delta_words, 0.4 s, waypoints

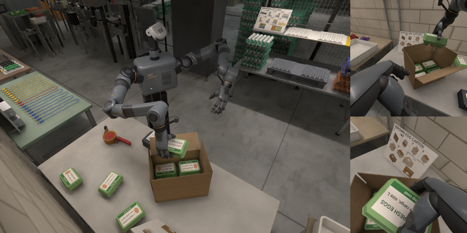R -49 773 590, 36 88 33, -26 43 -87, 91, tips 17 -13 122, 28 95 125, 6 94 125, -17 94 121. L 214 745 902, -54 84 7, -7 -14 99, 96, tips 17 13 122, 29 -105 124, 6 -107 125, -18 -107 121. Base. Camera 1154, -2 68 73, 100 4 0

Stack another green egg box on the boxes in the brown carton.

R right 73 down 42 away 16 tipnear 6 ccw 15 tipleft 4 close 15t500528505i501483501m499486499r499495501 L away 1 tipaway 0t500500501i501498500m500500500r500500500 B500500500
